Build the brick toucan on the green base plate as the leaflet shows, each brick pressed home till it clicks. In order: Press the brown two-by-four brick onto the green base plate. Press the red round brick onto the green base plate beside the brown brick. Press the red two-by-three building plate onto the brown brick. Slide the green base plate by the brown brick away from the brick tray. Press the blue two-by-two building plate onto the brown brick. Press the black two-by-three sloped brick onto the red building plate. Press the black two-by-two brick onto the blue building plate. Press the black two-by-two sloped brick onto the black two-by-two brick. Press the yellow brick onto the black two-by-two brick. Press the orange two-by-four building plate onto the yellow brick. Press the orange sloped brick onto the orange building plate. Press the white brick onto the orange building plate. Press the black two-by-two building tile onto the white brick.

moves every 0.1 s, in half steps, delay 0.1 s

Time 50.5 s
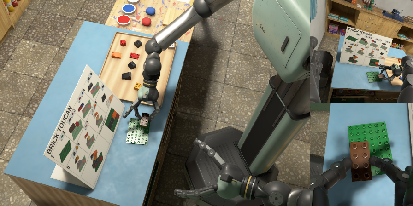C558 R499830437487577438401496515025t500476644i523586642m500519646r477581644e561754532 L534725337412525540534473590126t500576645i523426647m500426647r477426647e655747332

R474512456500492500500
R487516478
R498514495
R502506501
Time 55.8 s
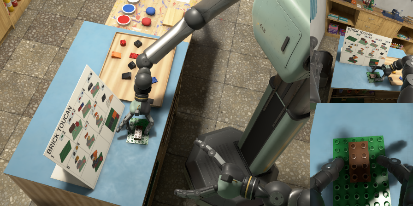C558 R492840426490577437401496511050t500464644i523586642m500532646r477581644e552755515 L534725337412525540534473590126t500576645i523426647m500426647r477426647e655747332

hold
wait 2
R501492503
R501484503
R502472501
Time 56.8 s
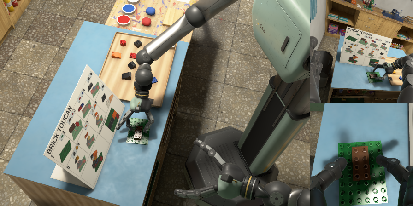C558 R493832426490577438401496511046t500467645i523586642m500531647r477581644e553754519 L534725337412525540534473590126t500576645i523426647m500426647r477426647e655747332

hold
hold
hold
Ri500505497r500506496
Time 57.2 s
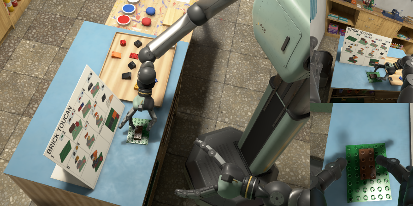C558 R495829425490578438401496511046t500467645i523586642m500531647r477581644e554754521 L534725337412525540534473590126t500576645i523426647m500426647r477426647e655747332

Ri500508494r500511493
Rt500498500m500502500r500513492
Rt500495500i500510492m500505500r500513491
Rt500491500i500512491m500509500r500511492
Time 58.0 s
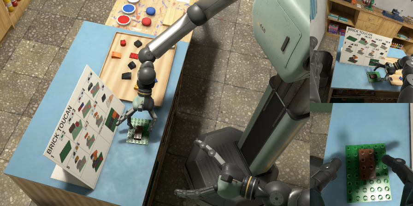C558 R495829425490577437401496511063t500459645i523600631m500540647r477600631e554754521 L534725337412525540534473590126t500576645i523426647m500426647r477426647e655747332

Rt500486500m500512500
Rt500488500m500512500
Rt500487500m500512500
Rt500488500m500511500
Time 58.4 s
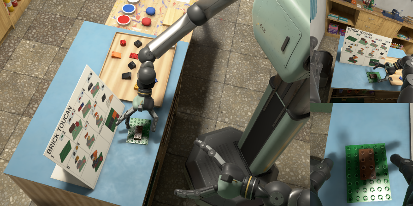C558 R495829425490577437401496511092t500445645i523602629m500554647r477602630e554754521 L534725337412525540534473590126t500576645i523426647m500426647r477426647e655747332

Rt500487500m500511500
Rm500509500
Rt500495501m500507500
hold
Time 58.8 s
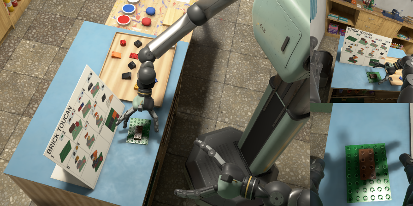C558 R495829425490577437401496511124t500429645i523602629m500571647r477602630e554754521 L534725337412525540534473590126t500576645i523426647m500426647r477426647e655747332

Rt500498500
Rt500499499m500499500
R508498514500502500500t500503499m500495500
R512498530498508499500t500507499m500492499
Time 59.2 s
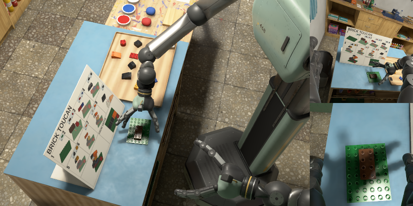C558 R495829425490577437401496511126t500427646i523602629m500574647r477602630e554754521 L534725337412525540534473590126t500576645i523426647m500426647r477426647e655747332

R520496553496514500500t500510499m500490499
R528496571496518500500t500510499m500490499
R533496588497522501500t500509500m500490500
R536496600497526501500t500507500m500490500
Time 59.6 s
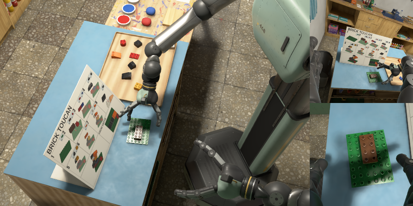C558 R499829435485576437402497520108t500436645i523602629m500562646r477602630e562755531 L534725337412525540534473590126t500576645i523426647m500426647r477426647e655747332

R534496605497528501500t500506500m500489500
R526496604498528499500t500506500m500488500e562464578
R505496605499528497500t500507500m500488500
R480498602501528498500t500507500m500488500
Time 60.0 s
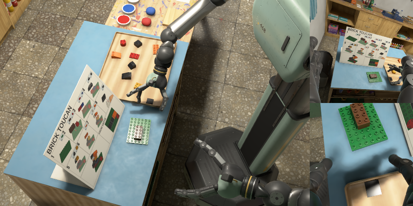C558 R505828454474576440407497537091t500443645i523602629m500552646r477602630e577749549 L534725337412525540534473590126t500576645i523426647m500426647r477426647e655747332

R460500598503528499500t500508500m500488500
R449500594503528497500t500508500m500488500
R449498592504528495500t500509500m500495500
R453498593506528496500t500509500m500495500
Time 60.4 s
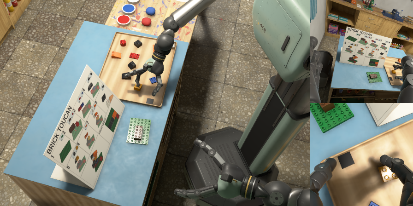C558 R497828479462577449418498557067t500451645i523602629m500536646r477602630e581743557 L534725337412525540534473590126t500576645i523426647m500426647r477426647e655747332

R460498598506528496500t500509500
R465496602507528494500t500509500e492476521
R469498602507528492500t500503500m500498500e488476519
R467498603508528490500t500509498i500497502m500484496r500499501
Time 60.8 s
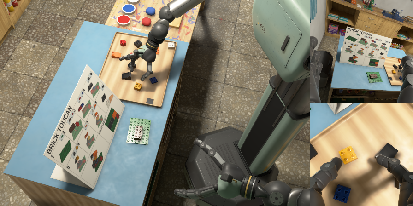C558 R488828500456581460432499573053t500461645i523602629m500532647r477602630e581739561 L534725337412525540534473590126t500576645i523426647m500426647r477426647e655747332

R469498602507528488500t500502500i500501500m500499500r500500499
R467496601507528488500t500504500m500503501
R470496600507528488500m500508502
R470494600508528486500t500502500r500504496
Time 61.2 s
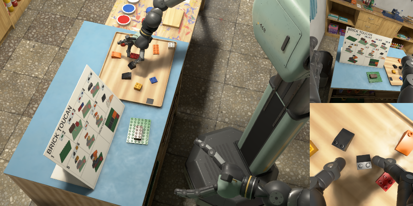C558 R480828523456586474449500586044t500465645i523602629m500527646r477600631e578735563 L534725337412525540534473590126t500576645i523426647m500426647r477426647e655747332

R469496604509528482500r500504496
R467496601507528481500r500504496e443486491
R472498590506524483500
R477500577506520485500
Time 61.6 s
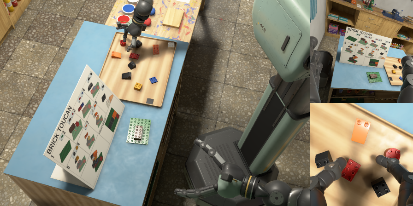C558 R473828545463592487468501595046t500467645i523603629m500531647r477599632e569733562 L534725337412525540534473590126t500576645i523426647m500426647r477426647e655747332

R484506554504514489500
R492510531502508494500r500504496
R499508515
hold
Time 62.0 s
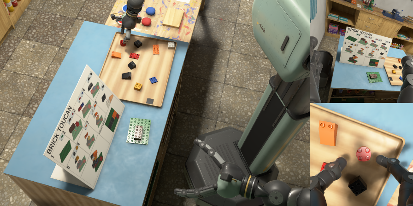C558 R469829558470595493478500598046t500467645i523603629m500531647r477598633e560732558 L534725337412525540534473590126t500576645i523426647m500426647r477426647e655747332

hold
Rr500504496
hold
hold
hold
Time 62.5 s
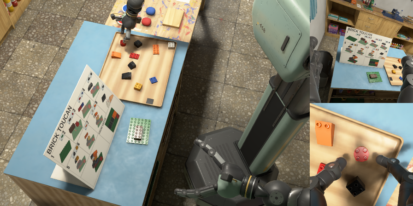C558 R469830558470595493479500598046t500467645i523603629m500531647r477598633e559732558 L534725337412525540534473590126t500576645i523426647m500426647r477426647e655747332

R503498497r500504496
hold
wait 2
R500506500r500504496
R497516501
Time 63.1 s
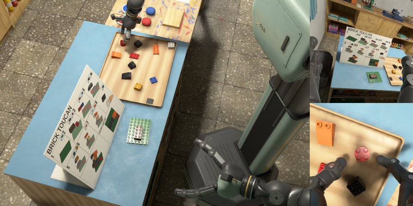C558 R469830558470595493479500598046t500467645i523603629m500531647r477598634e560732558 L534725337412525540534473590126t500576645i523426647m500426647r477426647e655747332

R496526500500502500500
R495530502
R500530500
R502524501r500504496
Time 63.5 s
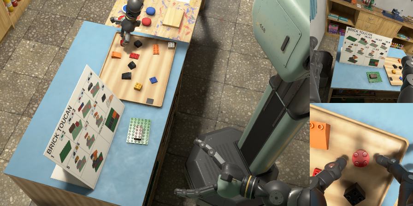C558 R467836558470595493479500598046t500467645i523603629m500531647r477597634e557735554 L534725337412525540534473590126t500576645i523426647m500426647r477426647e655747332

R502516501
R503508499
R503504499
Rr500504497
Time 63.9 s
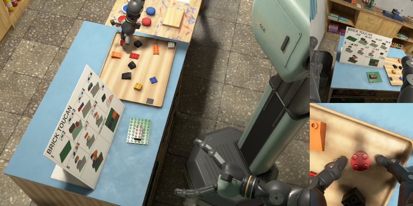C558 R468840558470595494479500598046t500467645i523603629m500531647r477597634e555736552 L534725337412525540534473590126t500576645i523426647m500426647r477426647e655747332

hold
R502496501
Rr500504496
hold
Rr500504497
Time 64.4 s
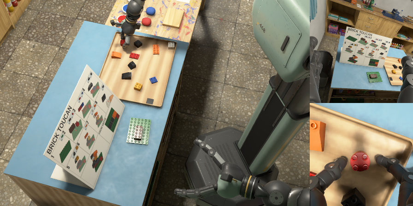C558 R468840558470595494479500598046t500467645i523603629m500531647r477600632e555736552 L534725337412525540534473590126t500576645i523426647m500426647r477426647e655747332

R502496501r500502498
Rr500504496
Rr500502498
hold
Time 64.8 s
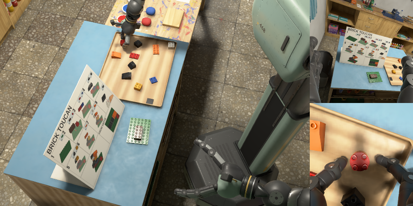C558 R467840558470595494479500598046t500467645i523603629m500531647r477601630e555736552 L534725337412525540534473590126t500576645i523426647m500426647r477426647e655747332

hold
Rt500503500m500496500
Rt500505500m500495500
Rt500505500m500495500
Rt500505500m500495500
Rt500505500m500495500
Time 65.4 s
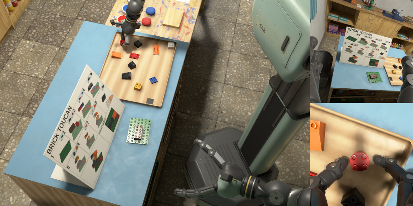C558 R467840558470595494479500598039t500470645i523603629m500527647r477603629e555736552 L534725337412525540534473590126t500576645i523426647m500426647r477426647e655747332

Rt500505500m500495500
Rt500505500m500495500
Rt500505500m500495500
Rt500504499i500499501m500493498r500499501
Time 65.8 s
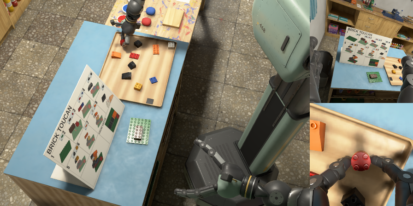C558 R467840558470595494479500598029t500475645i523603629m500522647r477603629e555736552 L534725337412525540534473590126t500576645i523426647m500426647r477426647e655747332

Rt500512496i500495505m500481493r500495505
Rt500519492i500494505m500470486r500494505
Rt500521492i500494505m500469485r500494505
R503494499t500521492i500494505m500468485r500494505
R503488499i500494505r500494505
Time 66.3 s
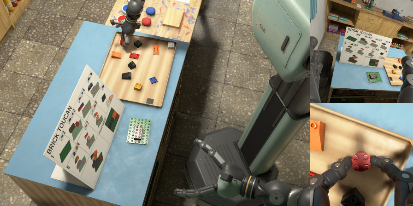C558 R468840558470595494479500598025t500477645i523598633m500520646r477598633e555736552 L534725337412525540534473590126t500576645i523426647m500426647r477426647e655747332

R502478501i500493505r500493505
R504470501
R503462499
R503456499i500496503r500496503
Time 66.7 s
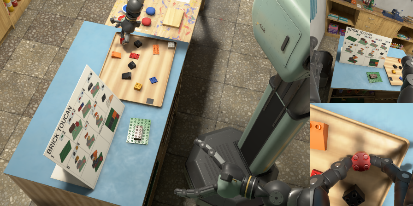C558 R468836558470595494480500598025t500477644i523590639m500520646r477590639e557735554 L534725337412525540534473590126t500576645i523426647m500426647r477426647e655747332

R502462501i500495503r500495503
hold
Ri500499500r500499500
R501498498i500499500r500499500
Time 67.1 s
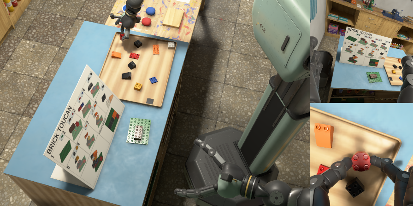C558 R468829559470595494480500598025t500477644i523585642m500520646r477585642e559733558 L534725337412525540534473590126t500576645i523426647m500426647r477426647e655747332

Ri500498501r500498501
Ri500496502r500496502
R505498498
R515498484498496506500
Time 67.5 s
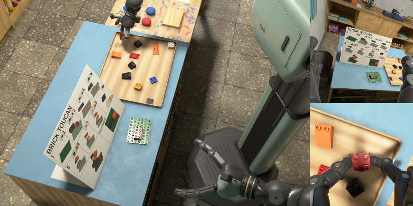C558 R468829558470595494479500598025t500477644i523583643m500520646r477583643e559733557 L534725337412525540534473590126t500576645i523426647m500426647r477426647e655747332

R529498468498488512500i500497501r500497501e547498527
R547500452495482518500e571494538
R557498436494476521500
R565498426491472522500i500498501r500498501
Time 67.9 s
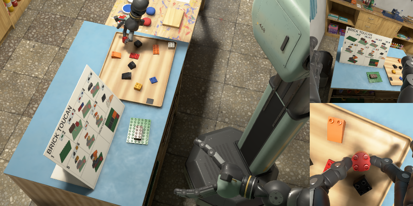C558 R473830552464593489472500596025t500477644i523579644m500520646r477579644e568732563 L534725337412525540534473590126t500576645i523426647m500426647r477426647e655747332

R570498420489470522500
R570500418490470520500
R569502415489468517500
R568500413491468513500
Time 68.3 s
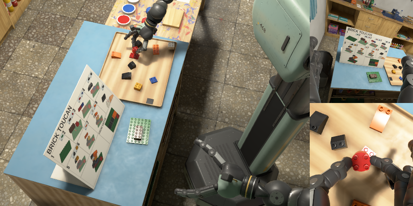C558 R486829537455586477454500589025t500477644i523578645m500520646r477578645e585731568 L534725337412525540534473590126t500576645i523426647m500426647r477426647e655747332

R562500410492468510500e526498504
R546500402493468506500e503504497
R529500398497468503500
R511500393499468502500
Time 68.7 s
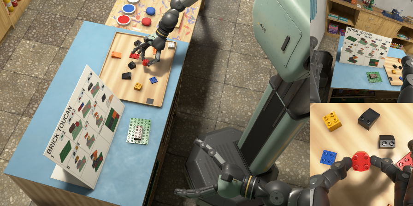C558 R500829515456579459432500573025t500477644i523578645m500520646r477578645e591731569 L534725337412525540534473590126t500576645i523426647m500426647r477426647e655747332

R503498387500468500500
R498496390503468497500
R498496390507468494500
R498498390509468493500
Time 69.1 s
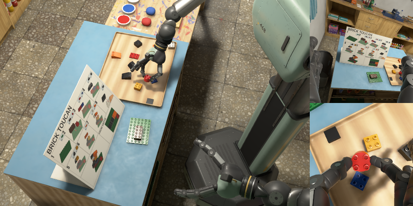C558 R501829490466580450417500555025t500477644i523578645m500520646r477578645e583738562 L534725337412525540534473590126t500576645i523426647m500426647r477426647e655747332

R498498388514468492500
R498496390516468493500
R498496390520468493500
R498496390522468493500
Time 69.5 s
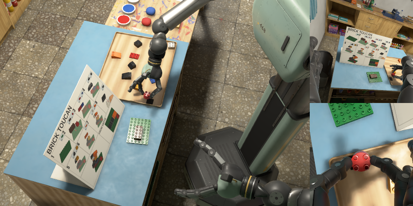C558 R501829466482586452406500534025t500477644i523578645m500520646r477578645e568747549 L534725337412525540534473590126t500576645i523426647m500426647r477426647e655747332

R498500399524472494500
R499508418521476495500
R500516440519482496500
R501522468511490498500
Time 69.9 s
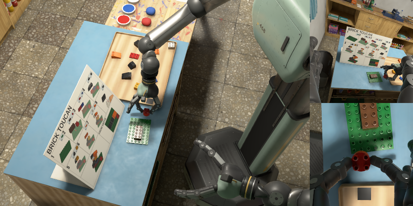C558 R501831445495593464401500513025t500477644i523578645m500520646r477578645e552751527 L534725337412525540534473590126t500576645i523426647m500426647r477426647e655747332

R502522488504496500500
R502514501502498501500
hold
hold
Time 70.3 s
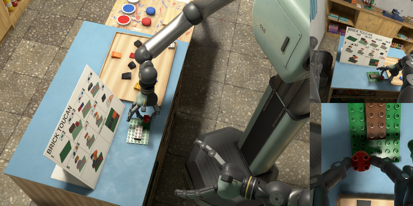C558 R501835440498595469400500508025t500477644i523578645m500520646r477578645e549752520 L534725337412525540534473590126t500576645i523426647m500426647r477426647e655747332

hold
hold
hold
hold
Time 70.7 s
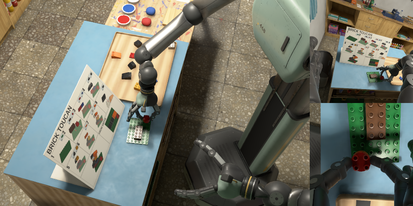C558 R501835440498595469400500508025t500477644i523578645m500520646r477578645e549752519 L534725337412525540534473590126t500576645i523426647m500426647r477426647e655747332

R501500503
hold
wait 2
R504506500
R510512497500502500500
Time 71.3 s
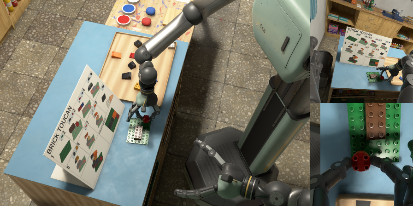C558 R501835440498595469400500508025t500477644i523578645m500520646r477578645e549752520 L534725337412525540534473590126t500576645i523426647m500426647r477426647e655747332

R509512499
R504508501
R502506501
R502506501
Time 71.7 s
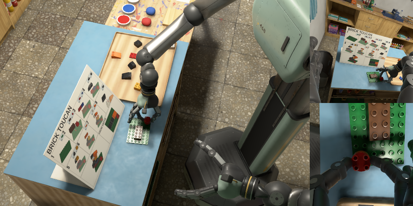C558 R502838440497595469400500509025t500477644i523578645m500520646r477578645e550753519 L534725337412525540534473590126t500576645i523426647m500426647r477426647e655747332

hold
hold
hold
R501506503t500527488m500460477
R501514503t500529487m500458475
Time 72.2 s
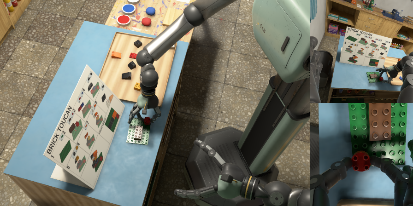C558 R502839440497595469400500509025t500477644i523578645m500520646r477578645e550753519 L534725337412525540534473590126t500576645i523426647m500426647r477426647e655747332

R501518503t500529486m500458475
R501522503500500500500
R501520503
R501518503
